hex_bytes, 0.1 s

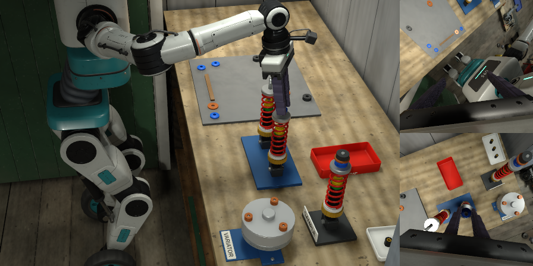R 211 877 1219, 16 98 -6, -37 0 -93, 29. L -125 657 1784, -22 91 -36, -36 -42 -83, 128. Base. Camera 1124, 0 62 78, 100 1 0

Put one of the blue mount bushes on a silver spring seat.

7F07F682C800800800FFF800800800800800800000800800800
